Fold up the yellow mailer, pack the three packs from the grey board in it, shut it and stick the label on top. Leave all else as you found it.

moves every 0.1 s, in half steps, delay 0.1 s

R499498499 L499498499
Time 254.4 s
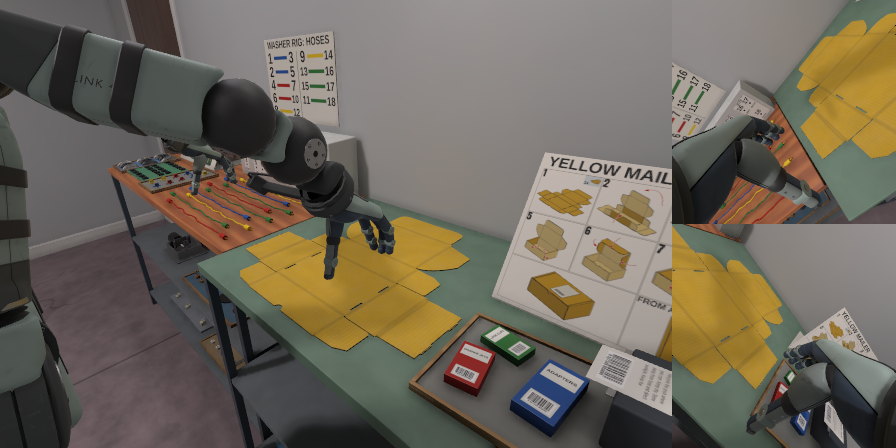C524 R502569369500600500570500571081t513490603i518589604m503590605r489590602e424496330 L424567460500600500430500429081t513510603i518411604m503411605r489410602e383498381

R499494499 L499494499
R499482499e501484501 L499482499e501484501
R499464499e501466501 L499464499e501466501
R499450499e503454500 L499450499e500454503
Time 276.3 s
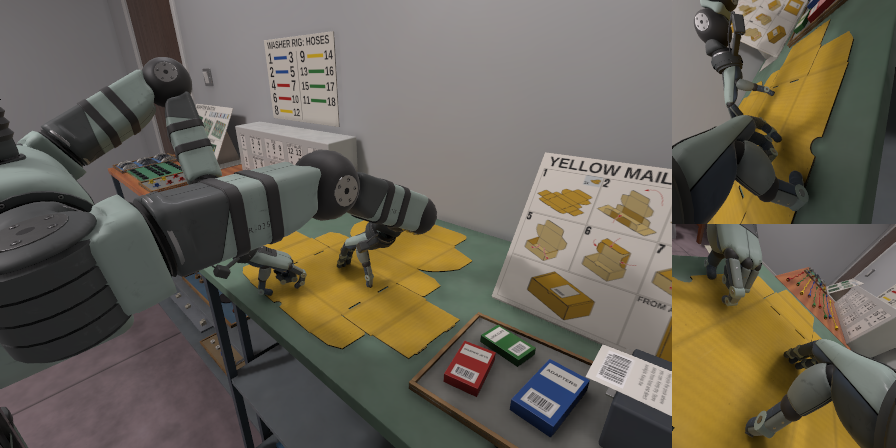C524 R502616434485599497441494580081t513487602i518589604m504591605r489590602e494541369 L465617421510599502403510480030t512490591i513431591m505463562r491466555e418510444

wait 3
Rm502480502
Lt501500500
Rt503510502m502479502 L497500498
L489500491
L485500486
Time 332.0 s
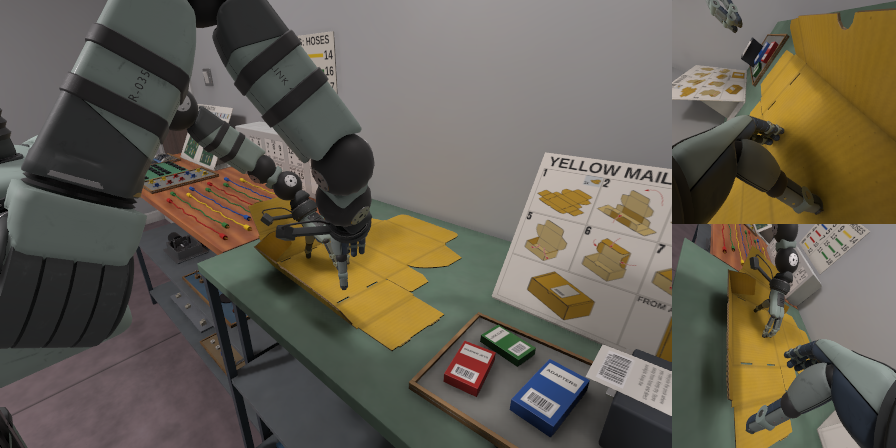C524 R498585392500600510511490599078t513490603i516589604m504572603r490580603e469483352 L485615450506600501422504563081t513513602i517411604m503412605r490410602e415523453

Ri498500500m499474466r502464455 Lm498494501
Rm500490478r501487466
Ri499501499m501498491
Ri499501500m501500495r500500495 Lt501493501m498494500
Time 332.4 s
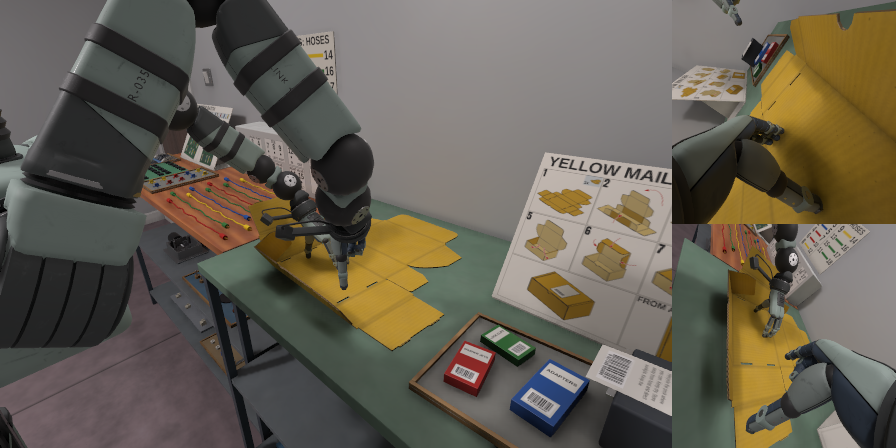C524 R498585392500600510511490599060t513490603i514588604m505537565r491534558e469483352 L485615450506600501422504563081t513513602i517411604m503412606r490410602e415523453

Lm498493499
hold
hold
Lm499496500
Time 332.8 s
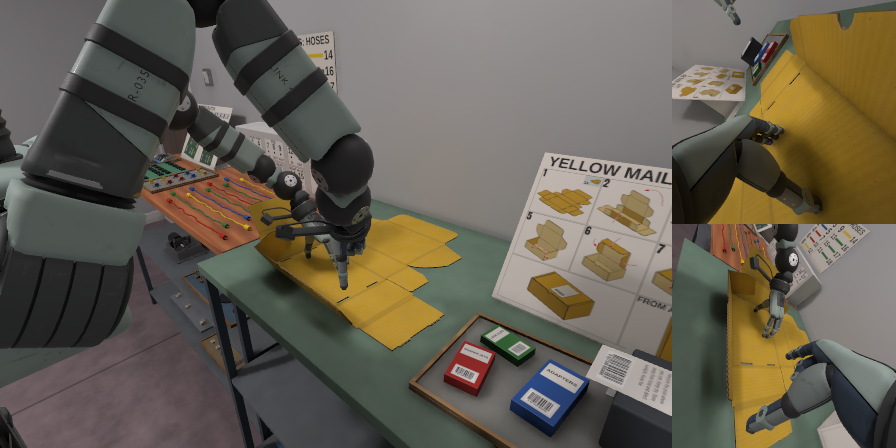C524 R499585392500600510511490599061t513490603i513589604m505537562r491534556e469483352 L485615450505600502422503563081t513513602i517411604m503408605r490410602e416523453

hold
Lt501492502m500498500
Lm500499500
hold
Lm500500501
hold
Lt501491502m500500501
hold
Lm500501501
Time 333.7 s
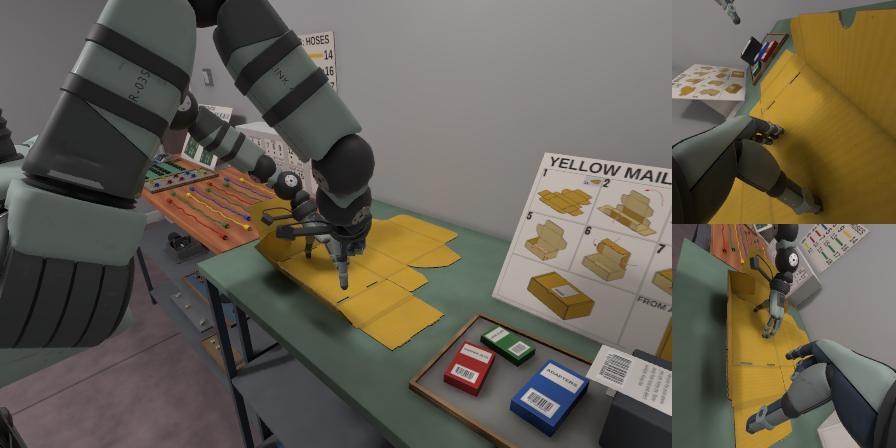C524 R499585392500600510511490599061t513490603i513589604m505537562r491534556e469483352 L485615450505600502422503563081t513514601i517411604m503408605r490410602e416523452

hold
Lt501490502m500502501
hold
Lt500490503
Lm501503502
hold
Lt500488503m501503502
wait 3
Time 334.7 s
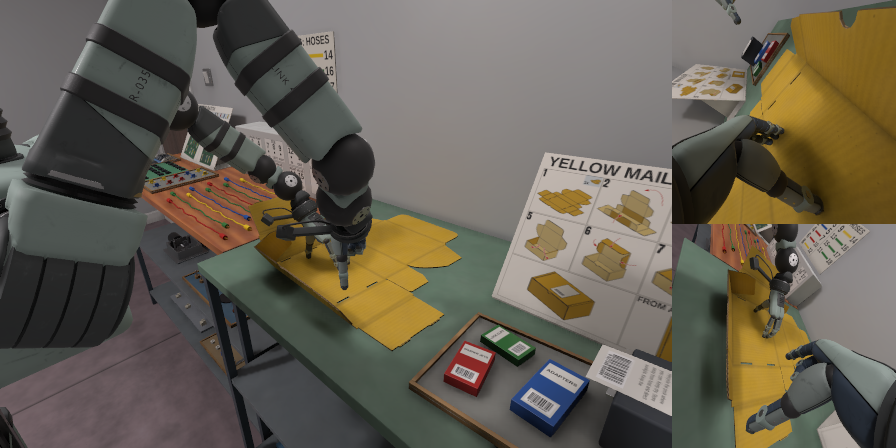C524 R499585392500600510511490599061t513490603i513589604m505537562r491534556e469483352 L486615450506600501422504562081t513514602i517411604m503409605r490410602e415523453

Lm501504502
Lt499490502
L492538498m500505502
hold
Lt499491502
Lt499492501m501506501
hold
Lt499493501m501507502
Lm501507502
hold
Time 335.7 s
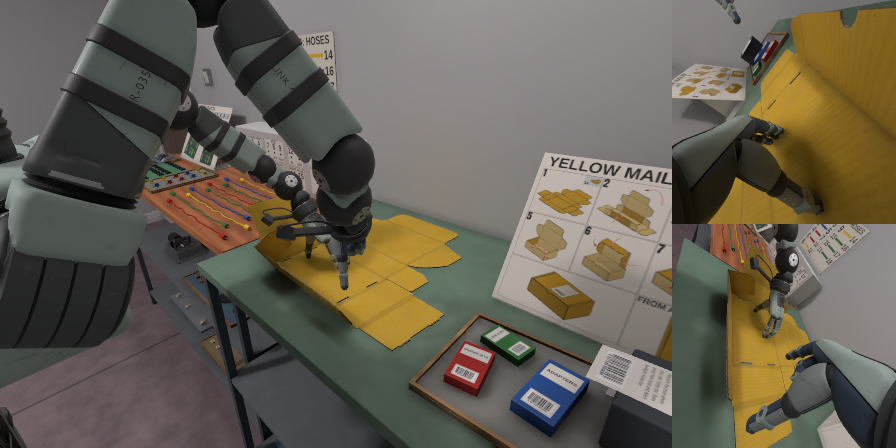C524 R499585392500600510511490599061t513490603i513589604m505537562r491534556e469483352 L486615450506600502422503562081t513514601i517411604m503409605r490410602e416523452

Lt498491502
Lm501507502
hold
Lm501508502
Lt498490502
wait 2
R478526501504514498500t500505501i500494501 Lm501508503
R459552498507530497500t500508500i500491499 Lt498489503
R456566499509538496500t500511496i500489495 Lm501509503
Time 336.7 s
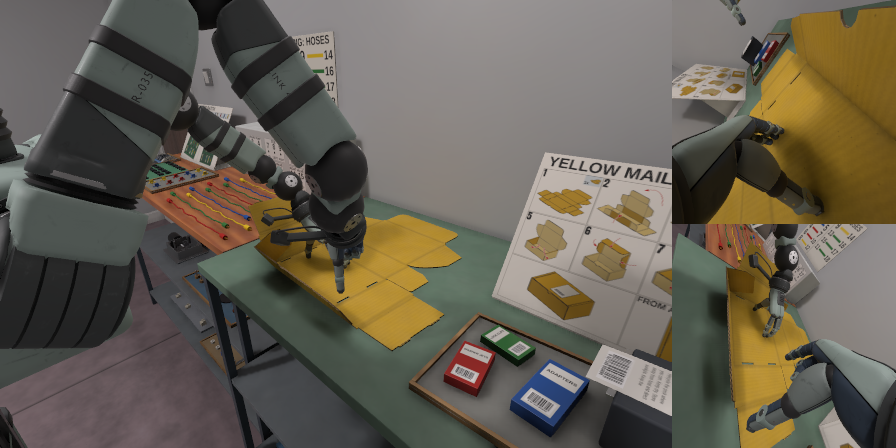C524 R494590391502599512521488597053t513494604i513583605m505537562r491534556e469485355 L486615450506600501422504562081t513515601i517411604m503409605r490410602e415523453

R472568504509536496500t499512490i499490490e517542545
R492572509507528497500t500511488i500490488e532552540 Lt498488503
R508574517503520499500t500505493i500496494e534560540
R524564526501512498500t500504495i500497496e538552526
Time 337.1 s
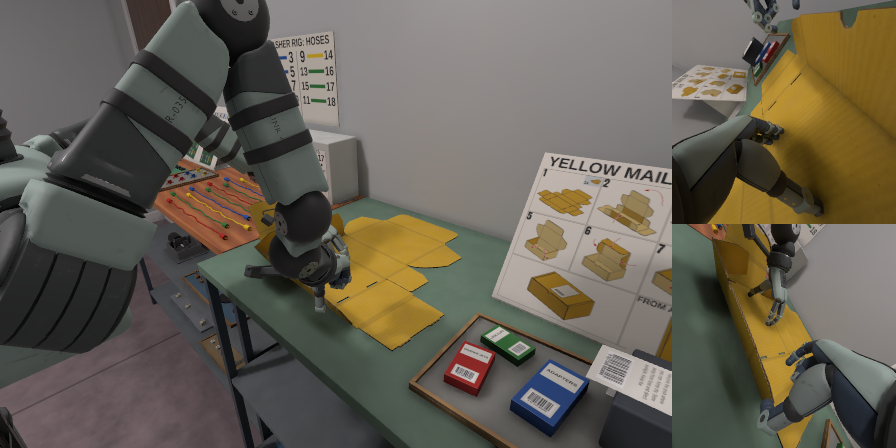C524 R492605393507598516540483590033t513508593i513570593m505537562r491534556e474495364 L486615450506600501422504562081t513515601i517411604m503410605r490410602e415523453

R535546535500502500500t500506499i500494499m500500499r500500499e533538511 Lt497488503m501509502
R540512543500486500500t500500499i500499499m499500500r501500500e523514493
R536482548500470500500t500504499i500496499r500500499e516496482
R525470548500462500500t499499499i500502500m500500501r500500501
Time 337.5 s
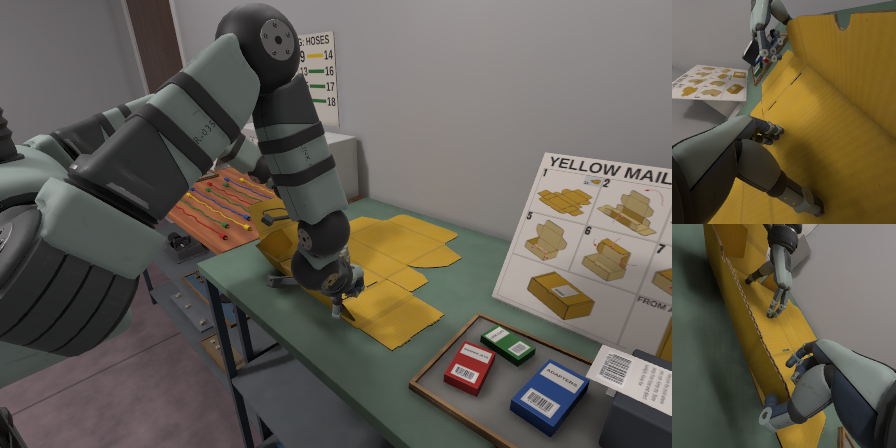C524 R498609401506598517532482593030t513510592i513567592m505537562r492534555e480500364 L486615450507600501422505562081t512515601i517411604m503410605r490410602e415523453

R512474545500462500500
R501480545500462500500t499499499
R492484544500462500500
R484490542500460500500t500500499r500500499 Lt497488502m501508501
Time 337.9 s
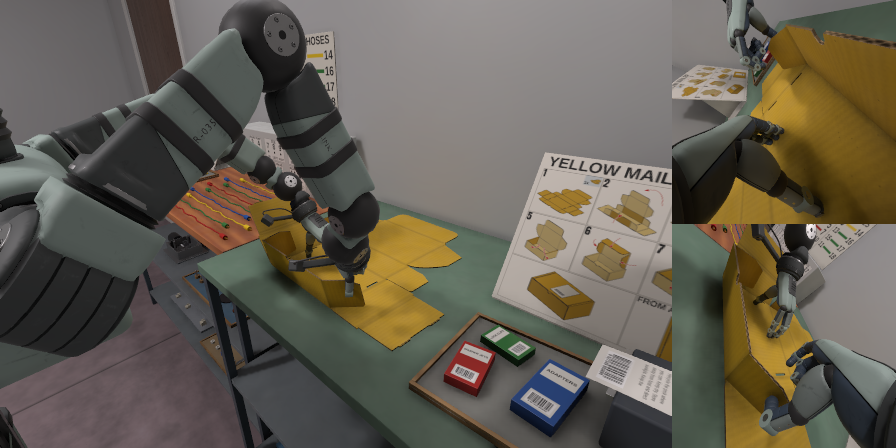C524 R499604409502598518509482598031t512509591i513568592m505537563r492534556e481499362 L486615449507600501422505562081t512515601i517411604m503410605r490410602e415523453

R477494538500460500500
R471496536500462500500t501501499
R466498536500462500500
R460502534499462502500 Lt497489502
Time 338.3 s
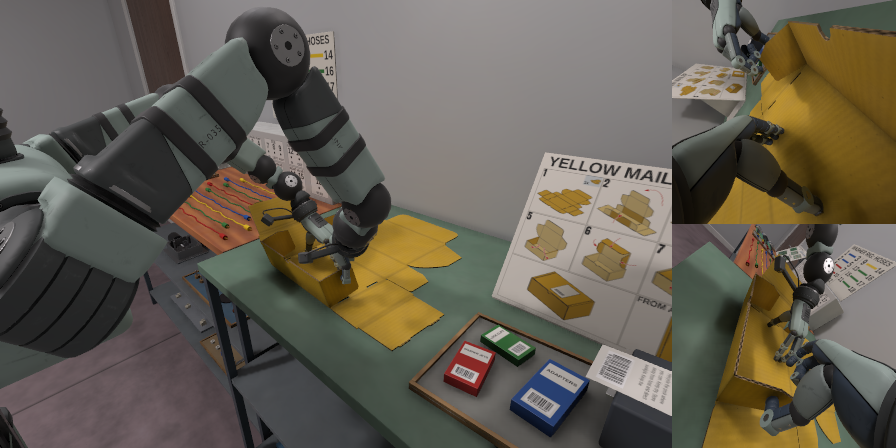C524 R493603417497598517478482596030t512510591i513569592m505537563r492534555e482502364 L486615450506600501422503562081t512514602i517411604m503409605r490410602e416523453

R453506530499462502500 L491538499
R446510523500464500500 Lm502510503
R438516516500466500500
R434526504500470500500
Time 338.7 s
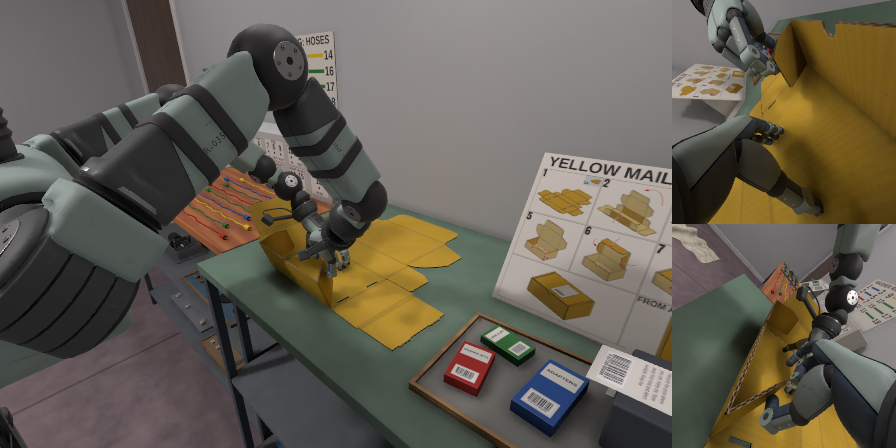C524 R482604422492598516454482587030t512510591i513569592m505537563r492534555e480506369 L486615450506600501422504562081t513515601i517411604m503409605r490410602e415523453

R438532495500476500500e498514511
R459524494t501499500e506508501 Lm501511502
R486510496499496502500
hold
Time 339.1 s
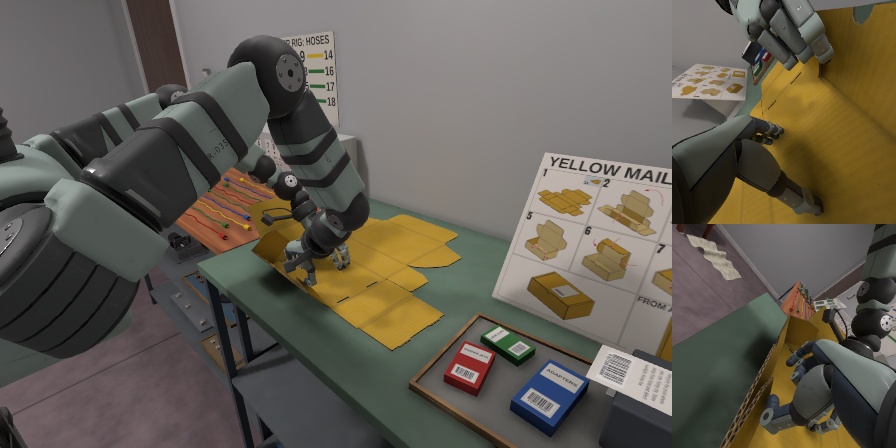C524 R473608421491598515444482581030t512510591i513569592m505537563r492534555e479508370 L486615450506600501422504562081t513515601i517411604m503409605r490410602e415523453

Lt496488503
Rt502498500
hold
R502502501 Lt496487503
Lt496486503
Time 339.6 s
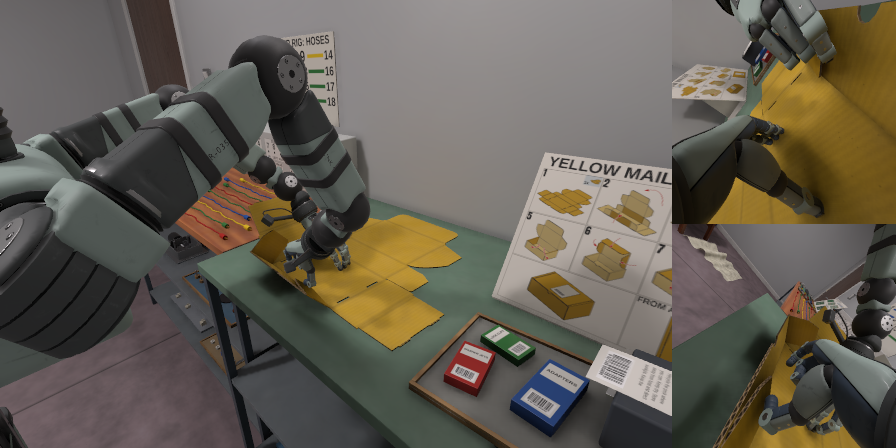C524 R473609421490598514444482581031t513509591i513569592m505537563r492534555e480508370 L486615449506600501422504562081t512516601i517411604m503411605r490410602e415523453

hold
R506494501500502500500t500499499
R529462499500514500500 Lm502511503
R548434494500526500500t500500499
R541434490500534500500 Lt496488502
